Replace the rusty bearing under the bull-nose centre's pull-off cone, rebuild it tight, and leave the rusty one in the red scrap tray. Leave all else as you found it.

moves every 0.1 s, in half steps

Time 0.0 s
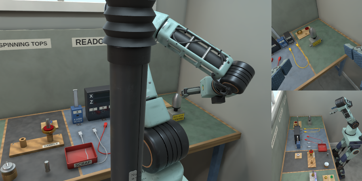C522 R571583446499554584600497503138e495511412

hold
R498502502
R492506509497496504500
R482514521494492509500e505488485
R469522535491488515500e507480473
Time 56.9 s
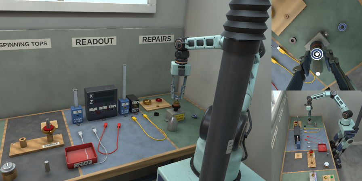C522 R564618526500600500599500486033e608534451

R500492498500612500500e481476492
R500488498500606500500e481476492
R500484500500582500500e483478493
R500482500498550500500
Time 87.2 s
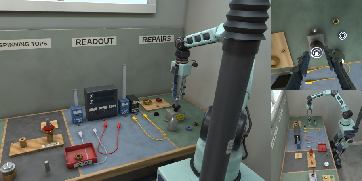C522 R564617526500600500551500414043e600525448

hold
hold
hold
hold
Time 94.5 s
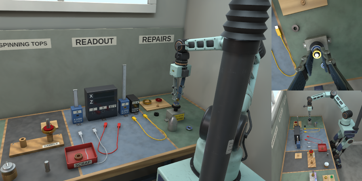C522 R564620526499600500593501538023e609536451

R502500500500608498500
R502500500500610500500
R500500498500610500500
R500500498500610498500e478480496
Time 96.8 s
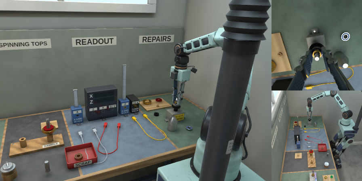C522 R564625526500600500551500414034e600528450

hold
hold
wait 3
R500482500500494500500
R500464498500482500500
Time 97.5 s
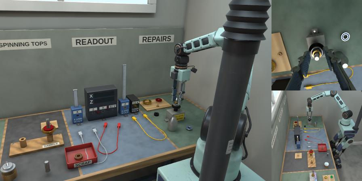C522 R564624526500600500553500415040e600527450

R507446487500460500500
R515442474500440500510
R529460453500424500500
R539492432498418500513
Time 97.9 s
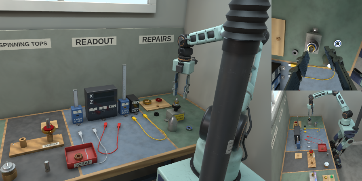C522 R568613520500600501582500443050e605522442

R545524425498424500500e561490446
R542548427498430500500e562504453
R536568440498430500500e557518470
R527580454498430500500e551532489
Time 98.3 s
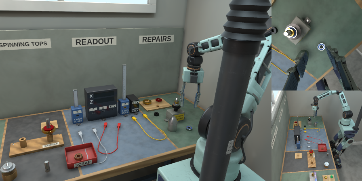C522 R577622505501600500600499495055e618522433

R516584470498436500500
R509576483500446500500
R503556493500462500500
R503536496500476500500
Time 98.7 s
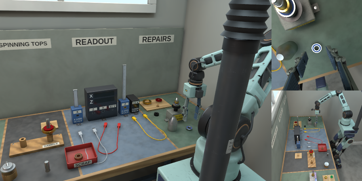C522 R579638500500600500593500536055e624530434

R500518500
R500506500500498500500
hold
hold
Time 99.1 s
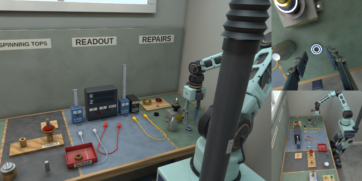C522 R579641500500600500592500540055e625532435

R500520500
R500538500
R498546500
R500540500500500500468
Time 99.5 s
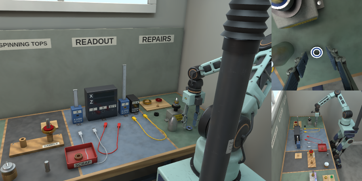C522 R579648500500600500592500540055e625535438

R500524500
R500510500
hold
hold
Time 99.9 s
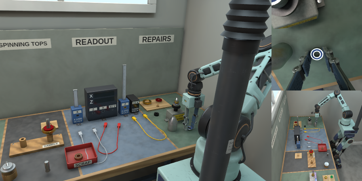C522 R579651500500600500592500540034e625536439

hold
hold
hold
R500484500500496500500
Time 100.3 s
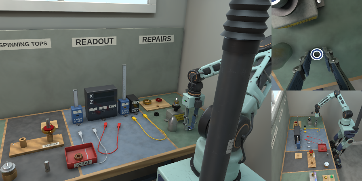C522 R579650500500600500592500540033e625536439

R500464500500492500500
R498442500500484500500e504484480
R498424502500478500500
R494412509498472502500
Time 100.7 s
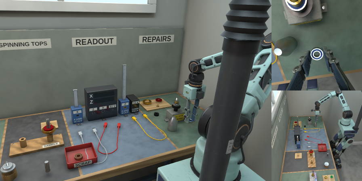C522 R579636500500600501585499552033e626532435

R490406519498468500500
R481412535498466500500
R470422549500468500500
R461442564500468500500
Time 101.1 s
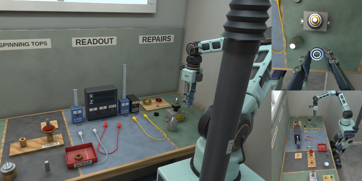C522 R574618509500600500570500571033e622529435

R455460575500470500500
R455476575500470500500
R461488564502474500500e463534554
R473500544502482500500
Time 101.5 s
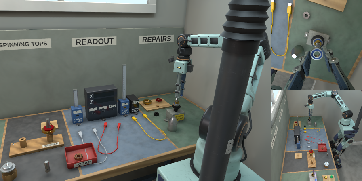C522 R565614523500600499554501584033e613535449

R485508526502490500500
R493506513
hold
hold
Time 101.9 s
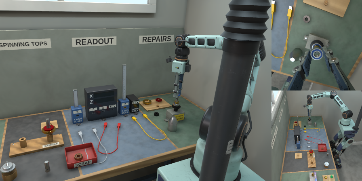C522 R564615526500600500551500586033e611538452

hold
R500506500
R500514500
R500520500
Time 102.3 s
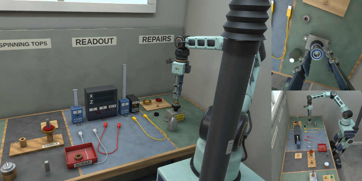C522 R564617526500600500551500586033e611538452

R500520498
R500516498
R500512500500506500500
R500506500500544500500
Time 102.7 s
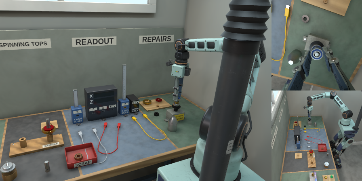C522 R564620526500600500556500583033e612539452

R502504500500586498500
R502504500500606498500
R502504500500612498500
R502504500500612500500
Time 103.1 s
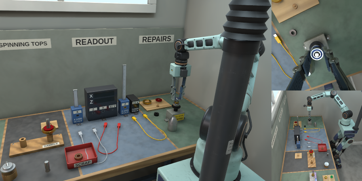C522 R564620526500600500598500518033e608534451

R502504500500610500500e485480495
R502502498500610500500
R502502498500610500500
R502502498500612500500
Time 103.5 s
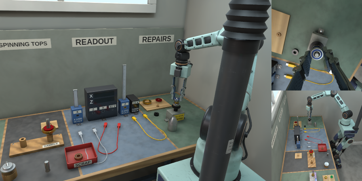C522 R564620526500600500581501441033e604529449

R500502498500604500500
R500502500498566498500
R500502500498524500500
R500502500500504500500
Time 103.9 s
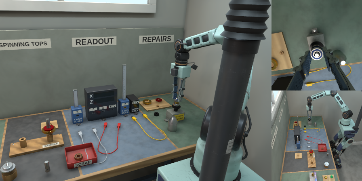C522 R564620526500600500551500414033e600526449

hold
hold
R500502500500500500510
hold
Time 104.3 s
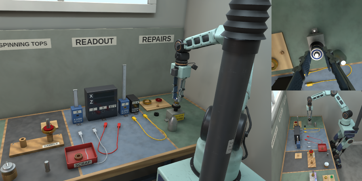C522 R564621526500600500550500414039e600526449

hold
hold
R500498500
R500492500
R500486500
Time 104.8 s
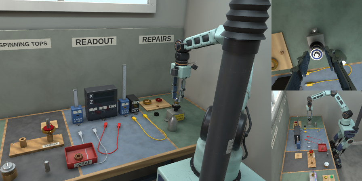C522 R564620526500600500551500414043e600526449

R500484500
R500486500
R500492500
hold
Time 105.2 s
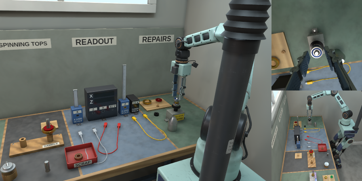C522 R564617526500600500551500414043e600525448

hold
R500500500500498500478
hold
R500500500500500500500
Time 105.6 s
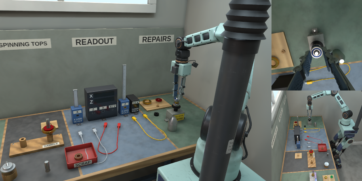C522 R564617526500600500551500414026e600525448

hold
hold
hold
R500506500
R500514500
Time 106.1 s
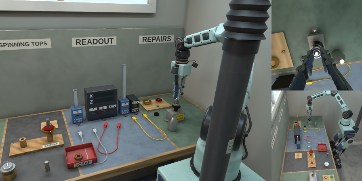C522 R564618526500600500551500414021e600525448

R500522500
R500528500
R500536500
R500536500
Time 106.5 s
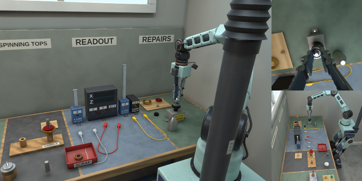C522 R564620526500600501551501414021e600525449

R500538500
hold
hold
R500520500
R500500500498498500500
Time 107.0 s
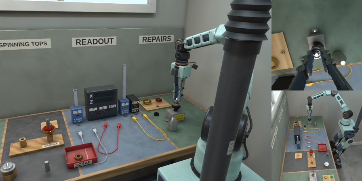C522 R564620526500600501551501414021e600526449

R498472500498484500500e505498495
R494446501500466500504
R480452508500440500500
R467476514500416500516
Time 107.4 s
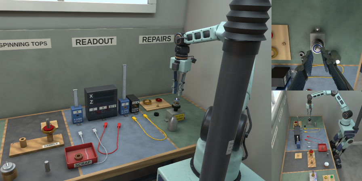C522 R562612526500600501572500430025e600525448

R456504518498406500500
R452518519500404500518
R445532522500404500500
R443542524500404500507
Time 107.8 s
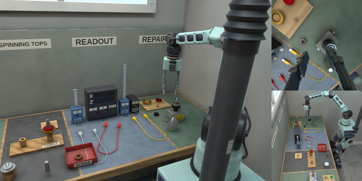C522 R552615530500600500600500494049e597533456

R446550524500404500500
R454556520502404500500
R461560515502406500500
R467564512500406500500
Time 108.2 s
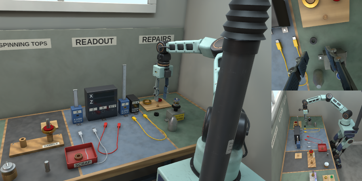C522 R541626535501600500579500562050e592545464

R480564510500414500500
R489558506500426502500
R496544501502444502500e510536512
R498530500502464500500
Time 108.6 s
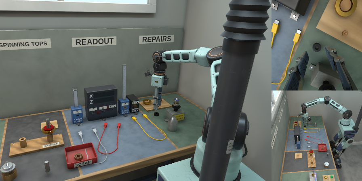C522 R538639536500600500534500594050e592554468

R500516500500482500500
R500504500500494500500
hold
hold
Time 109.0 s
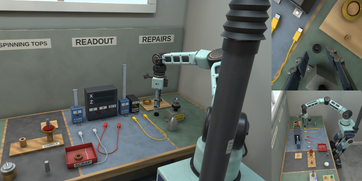C522 R538641536500600500526500597050e592556468

R500520500
R500540500
R500548500
R500540500500500500468
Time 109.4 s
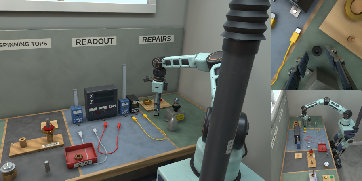C522 R538647536500600500526500596050e592559469

R500526500
hold
hold
R500500500
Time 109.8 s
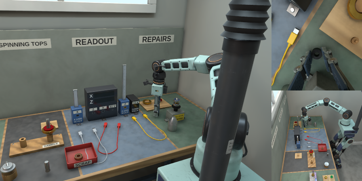C522 R538651536500600500526500596029e592560469

hold
hold
hold
hold
R500482500500488500500
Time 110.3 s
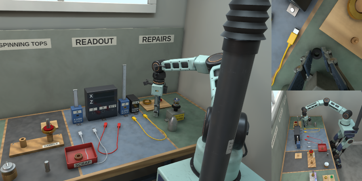C522 R538651536500600500526500596029e592560469

R500462500500472500500
R504436499500448500500
R507422497500428500500
R516414493500414500500
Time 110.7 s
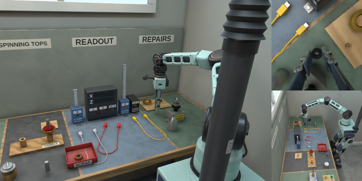C522 R539638536500600500490500600029e594555467

R527414489498408500500
R542414482498406500500
R555420476498406500500e550476471
R569432470498406500500
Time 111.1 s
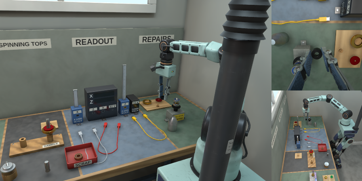C522 R547620532500600501429500570029e602549462

R575450469498408500500
R566470472498414500500
R553486478498424500500
R531504486498444500500
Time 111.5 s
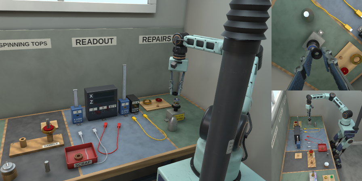C522 R562612526500600501401500513029e614547455

R516516493498464500500
R506512499500482500500
R502504500500494500500
hold
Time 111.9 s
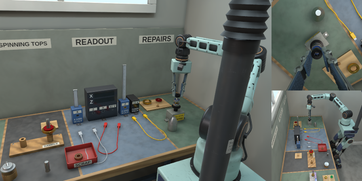C522 R564614525500600500400500496029e616549454

hold
R502508500
R502516500
R502518500
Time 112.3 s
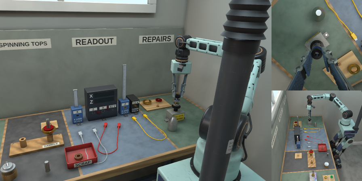C522 R564616525500600500400500496029e617549454

R500512500
R500506500
hold
hold
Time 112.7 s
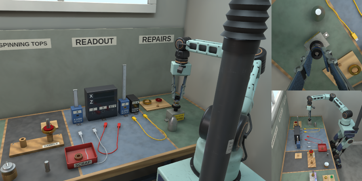C522 R564618526500600500400500496029e617550455

R500502498500546500500e498496500
R500502498500594500500
R500502500500612500500
R500500500500610500500
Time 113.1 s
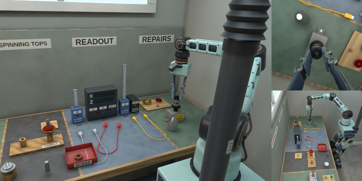C522 R564618526500600500418500558029e616547454

R500500500500612500500
R500500500500612500500e491480496
R500500500500610500500
R500500500500612500500
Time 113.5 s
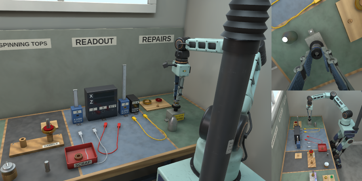C522 R564618526500600500488500599029e614542453

R500500500500612500500
R500500500500610500500
R500500500500612500500
R500500500500612500500
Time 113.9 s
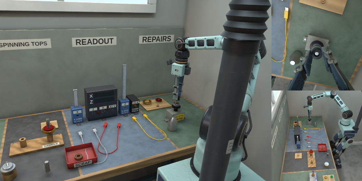C522 R564618526500600500566500575029e610536451

R500500500500610500500e482480497
R500500500500610500500
R500500500500612500500
R500500500500612500500
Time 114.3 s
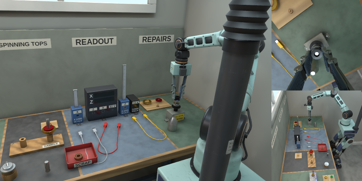C522 R564618526500600500600500502029e606531450

R500500500500612500500
R500500500500612500500
R500500500500612500500
R500500500500610500500
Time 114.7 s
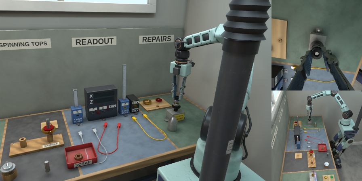C522 R564618526500600500569500428029e600525448

R500498500500612500500
R500498500500612500500
R500498500500610500500e478486496
R500498500500612500500e492494499
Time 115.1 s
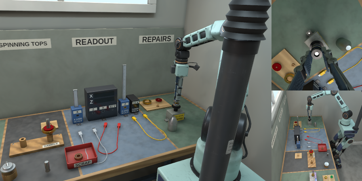C522 R564618526500600500492500400029e594521447

R500498500500612500500
R500498500500606500510
R500498500500570500508
R500498500500522500500
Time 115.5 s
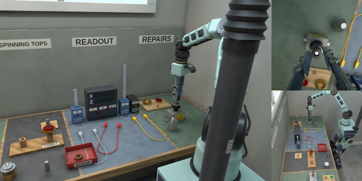C522 R564618526500600500436500423037e590519447

R502502498500464500500e516508501
R500502500500414500500
R502502500500392500500
R502500500500388500500
